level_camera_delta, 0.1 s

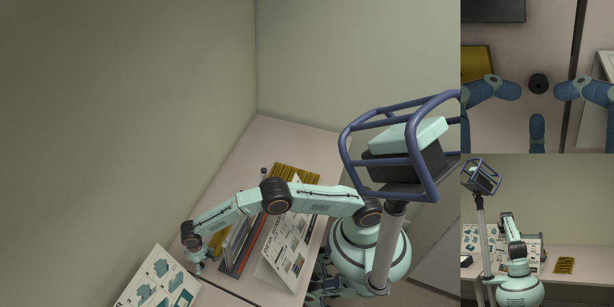R -224 1226 541, 0 100 -1, -83 0 -55, 38, tips 0 -27 132, 24 14 132, -23 13 133. Base. Camera 1266, -6 72 69, 100 8 0

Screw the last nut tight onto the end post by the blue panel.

R500519499500500500501t500500500i501500500m500501500 B500500500
